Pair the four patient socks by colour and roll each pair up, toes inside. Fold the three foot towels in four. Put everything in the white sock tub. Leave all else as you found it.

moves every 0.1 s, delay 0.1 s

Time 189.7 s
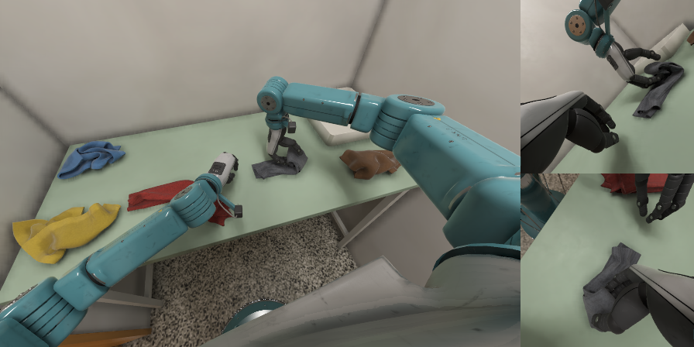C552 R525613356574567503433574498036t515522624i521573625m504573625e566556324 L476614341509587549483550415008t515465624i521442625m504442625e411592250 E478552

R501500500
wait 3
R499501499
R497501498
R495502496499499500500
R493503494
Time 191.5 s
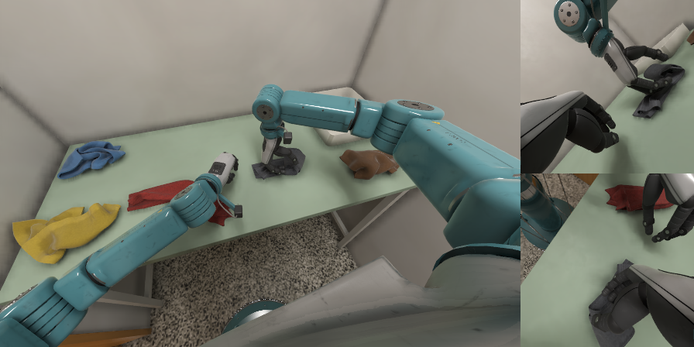C552 R520614346572569503431572496036t515522624i521573625m504573625e567559323 L476614341509587549483550415008t515465624i521442625m504442625e411592250 E478552

R500500491500500501500
R500500494
R501500497
hold
R500500500
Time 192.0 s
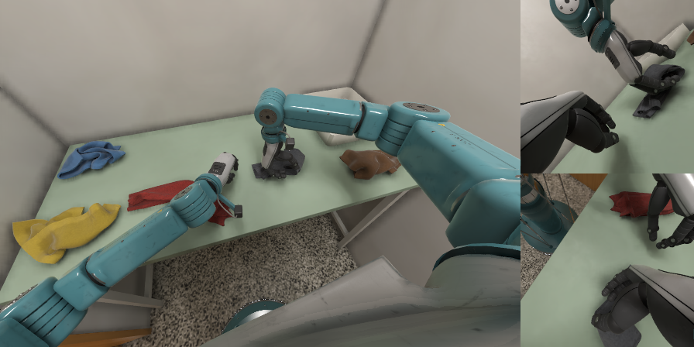C552 R520614342571570503430571497036t515522624i521573625m504573625e570559323 L476614341509587549483550415008t515465624i521442625m504442625e411592250 E478552

hold
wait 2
R500500500500500501500
R500498499500500502500t500494500i500505500m500505500
R501496497500500504500t500488500i500511500m500511500
R501493495500500508500i500511500m500511500
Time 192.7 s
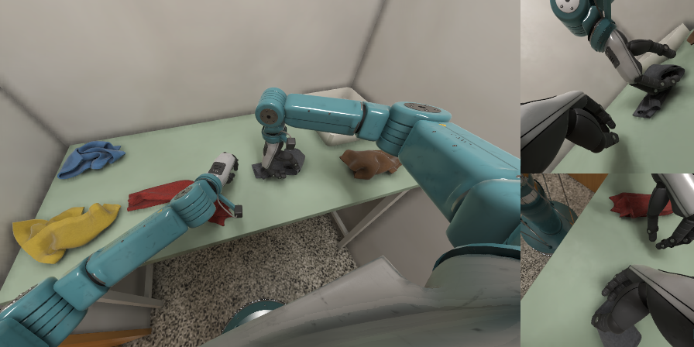C552 R520614342570571503429570497038t515520624i521574625m504574625e570559322 L476614341509587549483550415008t515465624i521442625m504442625e411592250 E478552

R502491494500501510500
R503489495499501512500i500502500
R503490497499500513500
R503490499500500514500
R503490502500500514500
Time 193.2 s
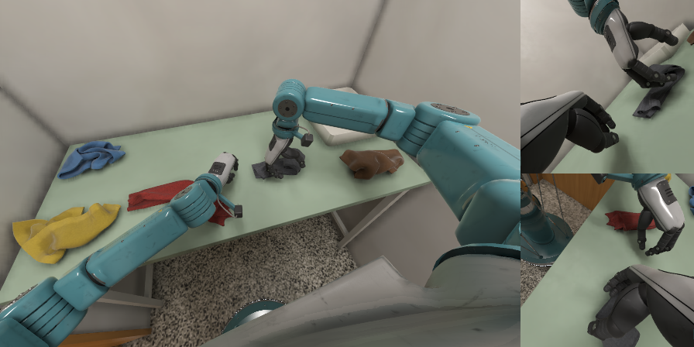C552 R520610340556583502417556497059t515510624i521584625m504584625e581558320 L476614341510587549483550415008t515465624i521442625m504442625e411592250 E478552

R504490505499500514500
R505490507499500514500
R506491509499500514500
R507492510499500514500
R507494511499500514500
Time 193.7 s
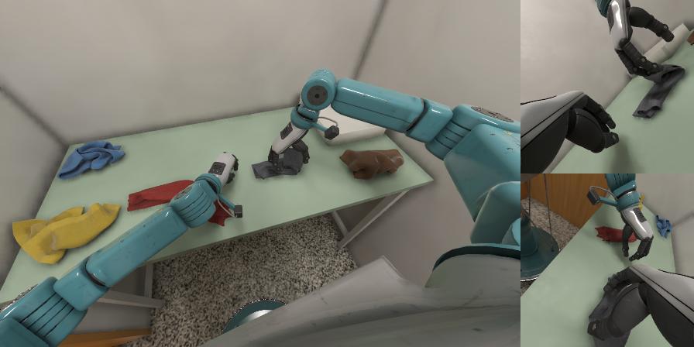C552 R522605342533595501406533496060t515510624i521584625m504585625e592557314 L476614341510587549483550415008t515465624i521442625m504442625e411592250 E478552

R506495511500500513500
R506496511500501513500
R505498510499500514500
R505500510499500514500
R504500511500500514500
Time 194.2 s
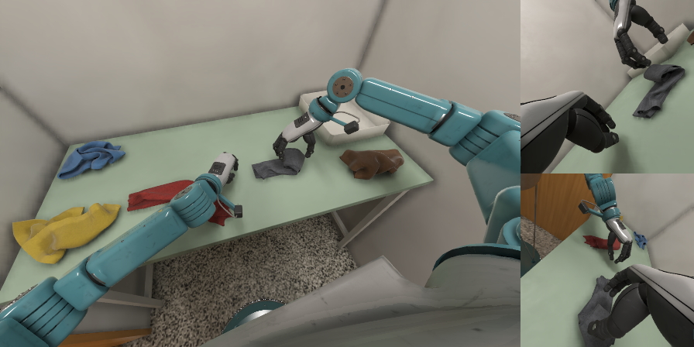C552 R524603348508600500400508496060t515510624i521584625m504585625e600556309 L476614341510587549483550415008t515465624i521442625m504442625e411592250 E478552

R504501511500500514500
R504501510500500513500
R504502510500501512500e505502495
R503502510500501511500e503502496
R502503507500500509500
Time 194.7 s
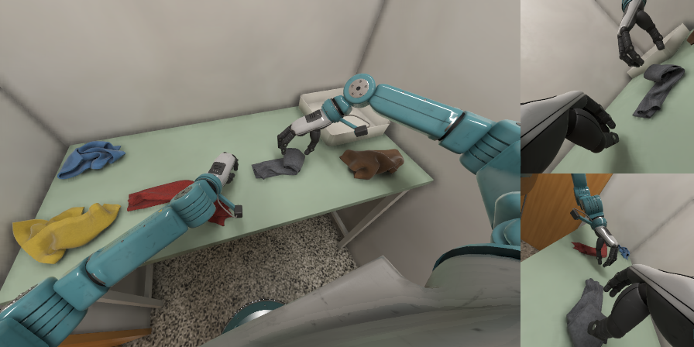C552 R525603353484599500401484497060t515510624i521584625m504585625e604558305 L476614341509587549483550415008t515465624i521442625m504442625e411592250 E478552

R501502505500500506500
R501502502499500503500
R500500501
hold
hold
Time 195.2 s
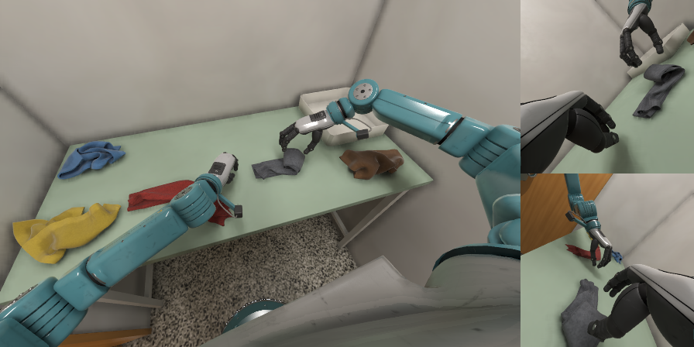C552 R525604356474597499404474497060t515510624i521584625m504585625e604560304 L476615341509587549483550415008t515465624i521442625m504442625e411592250 E478552

hold
hold
R498500500501500498500t500503500i500497500m500497500
R496500500501500495500t500509500i500492500m500492500
R494500500500500492500t500503500i500496500m500495500
R492500500500501489500t500505500i500497500m500499500
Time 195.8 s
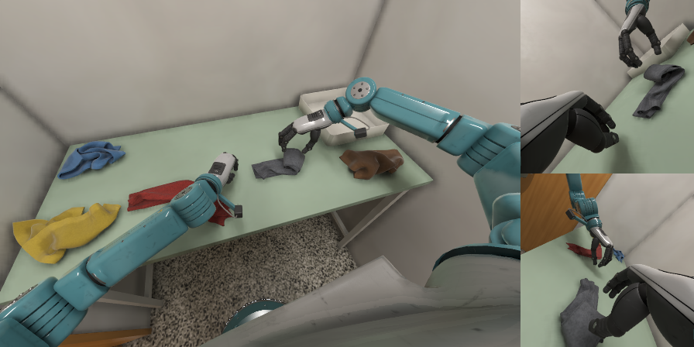C552 R524604356479598500402479497050t515515625i521579625m504580625e603559305 L476615341509587549483550415008t515465624i521442625m504442625e411592250 E478552

R490500501500501487500t500501500i500498500m500498500
R489500501500501486500t500504500i500495500m500495500
R489500501500501486500t500504500i500495500
R490500501501501485500t500504500i500496500m500495500
R491501501501500485500m500499500
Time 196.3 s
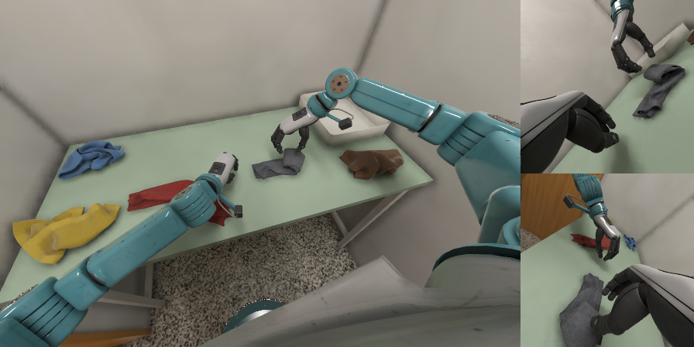C552 R520604356502600500400502498040t515519625i521574625m504574625e596558311 L476615341509587549483550415008t515465624i521442625m504442625e411592250 E478552

R491501500500500485500t500507499i500495499m500498499
R491501500500501485500t500501500i500499500m500499500
R491501501500501486500i500501500
R492502501500500486500
R493502501500500485500
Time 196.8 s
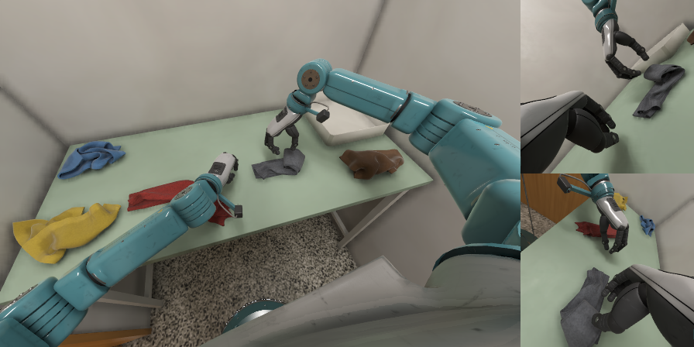C552 R516605356529596500404529500035t515522624i521572625m504572625e585556318 L476615341509587549483550415008t515465624i521442625m504442625e411592250 E478552

R493502501501500484500
R493503500501500484500
R493505500500500483500
R493507501500500482500e466494509
R494508501500500483500
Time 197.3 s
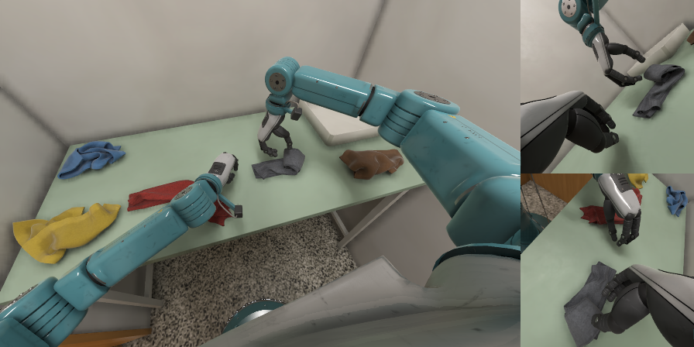C552 R514606357556583500417556500036t515521624i521572625m504572625e570555324 L476615341509587549483550415008t515465624i521442625m504442625e411592250 E478552

R495509500500500485500
R499510500500500490500
R502511500
R509512501501500499500
R513512501
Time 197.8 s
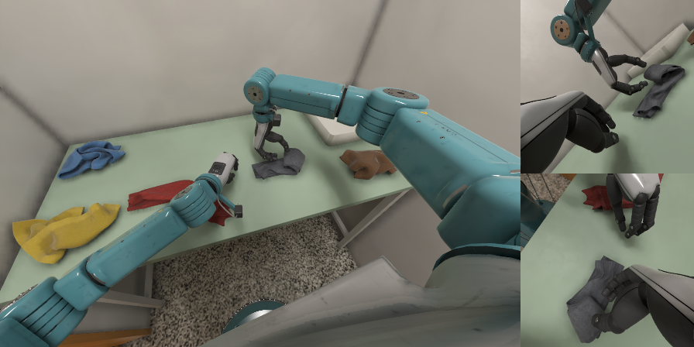C552 R514611357570571500429570500036t515521624i521572625m504572625e558554326 L476614341509587549483550415008t515465624i521442625m504442625e411592250 E478552

R513510500
R510508500
R506504500
hold
R500500501
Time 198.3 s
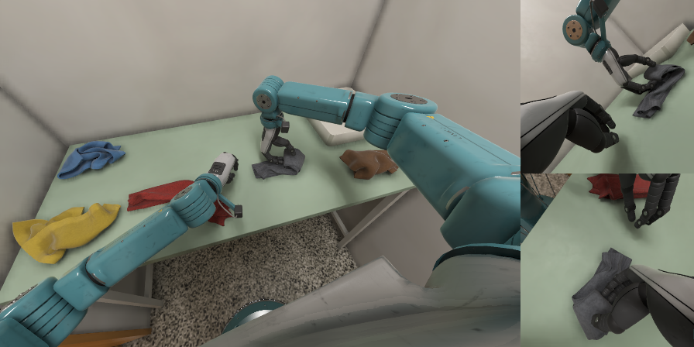C552 R519614357570571501429570500036t515521624i521572625m504572625e563556325 L476614341509587549483550415008t515465624i521442625m504442625e411592250 E478552

hold
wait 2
R499501500t500505500i500495500m500495500
hold
R498502500t500505500i500495500m500495500
R498502500t500505500i500495500m500495500
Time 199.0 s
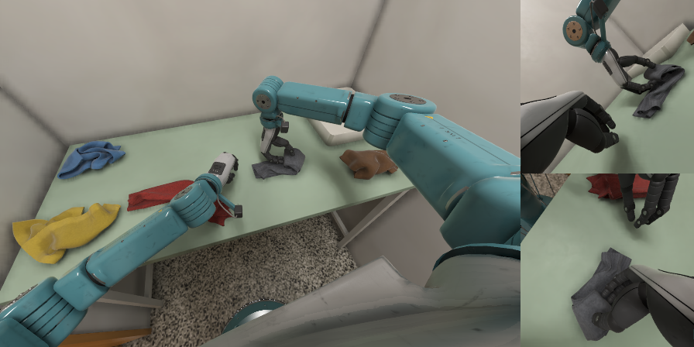C552 R519615357570571500429570500029t515525625i521569625m504568625e563556325 L476614341509587549483550415008t515465624i521442625m504442625e411592250 E478552

R498502499t500505500i500495500m500495500
R498502499t500505500i500495500m500495500
R498502500t500504500i500495500m500495500
R498502500t500505500i500495500m500495500
R498502500t500505500i500495500m500495500
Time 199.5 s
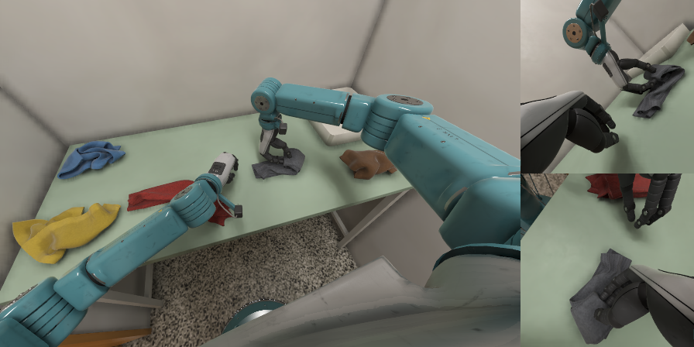C552 R518616357570571500429570500014t515532625i521561625m504561625e562557325 L476614341509587549483550415008t515465624i521442625m504442625e411592250 E478552

R498502500t500505500i500495500m500495500
R498502500t500505500i500495500m500495500
R498502500t500505500i500494500m500494500
R498502500t500506500i500494500m500494500
Rt500508499i500493498m500494499
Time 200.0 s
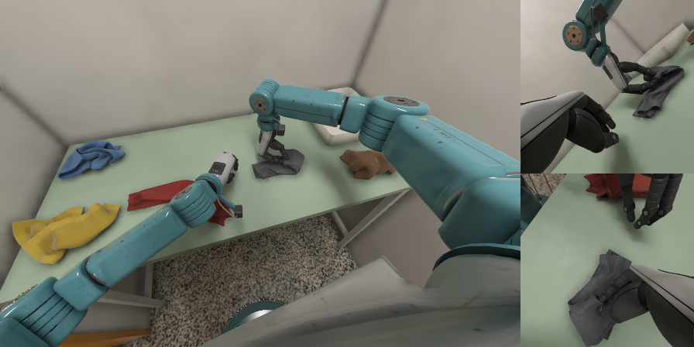C552 R516617357570571500429570500002t515537625i521555626m504554626e560557325 L476614341509587549483550415008t515465624i521442625m504442625e411592250 E478552

R499501500m500496499
Rt500510497i499494498m500497498
Rt501514495i499492497m501496497
hold
hold
hold
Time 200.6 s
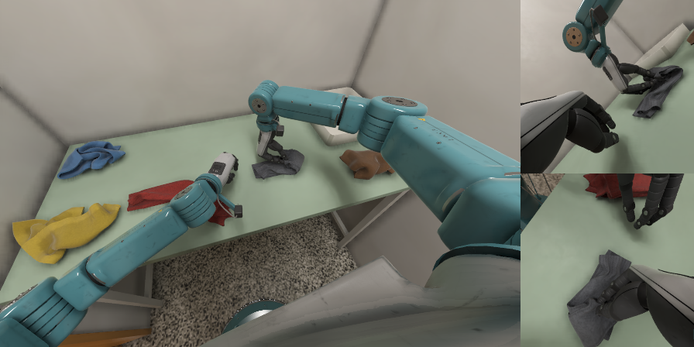C552 R516617357570571500429570500000t515537626i522552626m504551626e560557325 L476614341509587549483550415008t515465624i521442625m504442625e411592250 E478552

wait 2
R501500500499500497500
R502499501499500494500
R504499501500501490500
R505499501500502487500
R507499500500503487500
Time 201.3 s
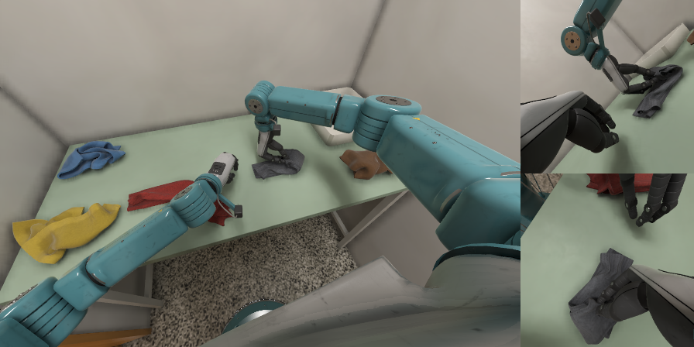C552 R517617357576565500435576500000t515537626i522552626m504551626e556557325 L476614341509587549483550415008t515465624i521442625m504442625e411592250 E478552

R508499500500503490500
R509500500499503494500
R509500500499504497500
R510500500500504499500
R510500500500504500500
